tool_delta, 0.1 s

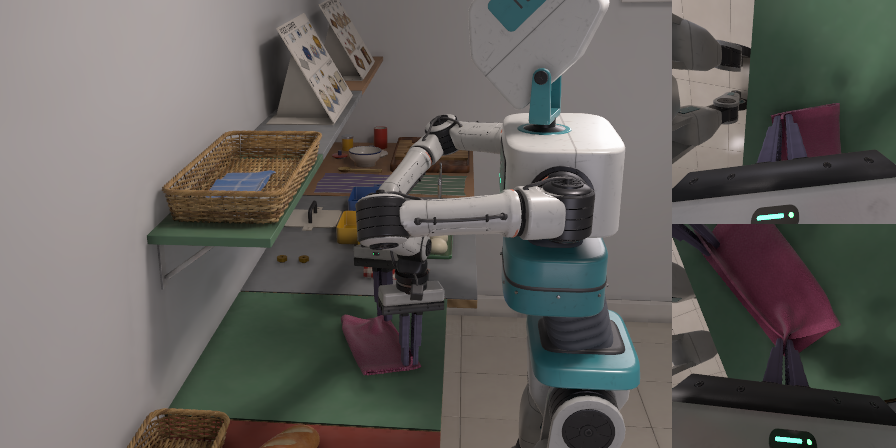R 94 869 1860, 3 98 -17, -82 12 55, 5. L 135 869 1646, -2 100 4, -98 -1 -18, 9. Base. Camera 892, -1 33 95, 100 2 0

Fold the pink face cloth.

R500500498500500500521 L500500498500500500517 B500500500
